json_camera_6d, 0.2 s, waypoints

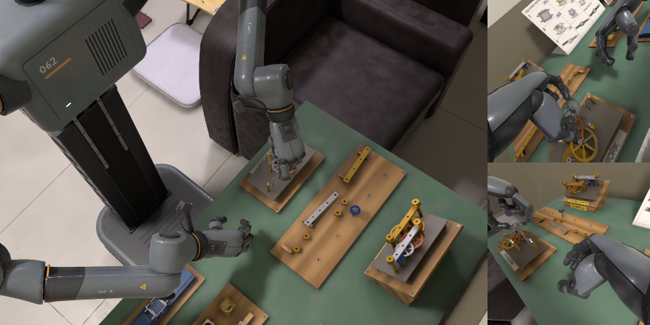R -27 147 1168, 12 -25 96, 96 29 -4, 30, tips 17 23 123, 26 70 125, 6 70 125, -15 71 121. L 92 7 1188, 0 50 87, -37 -80 46, 17, tips 17 -23 107, 26 -69 109, 6 -44 65, -13 -42 58. Base. Camera 1158, -7 -47 -88
{"right": {"position": [-0.027, 0.147, 1.168], "rotation": [0.268, -0.924, -0.272, 0.956, 0.290, -0.043], "gripper": 0.030, "thumb": [0.017, 0.023, 0.123], "index": [0.026, 0.070, 0.125], "middle": [0.006, 0.070, 0.125], "ring": [-0.015, 0.071, 0.121]}, "left": {"position": [0.092, 0.007, 1.188], "rotation": [-0.928, 0.325, -0.183, -0.373, -0.804, 0.463], "gripper": 0.017, "thumb": [0.017, -0.023, 0.107], "index": [0.026, -0.069, 0.109], "middle": [0.006, -0.044, 0.065], "ring": [-0.013, -0.042, 0.058]}, "base": [0.000, 0.000, 0.000]}

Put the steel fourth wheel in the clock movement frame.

{"right": {"position": [-0.026, 0.147, 1.167], "rotation": [0.274, -0.926, -0.260, 0.954, 0.296, -0.046], "gripper": 0.030, "thumb": [0.017, 0.023, 0.123], "index": [0.026, 0.069, 0.125], "middle": [0.006, 0.070, 0.125], "ring": [-0.015, 0.070, 0.121]}, "left": {"position": [0.091, 0.010, 1.193], "rotation": [-0.926, 0.333, -0.176, -0.377, -0.809, 0.452], "gripper": 0.003, "thumb": [0.018, -0.027, 0.106], "index": [0.026, -0.065, 0.108], "middle": [0.006, -0.044, 0.065], "ring": [-0.013, -0.041, 0.058]}, "base": [0.000, 0.000, 0.001]}
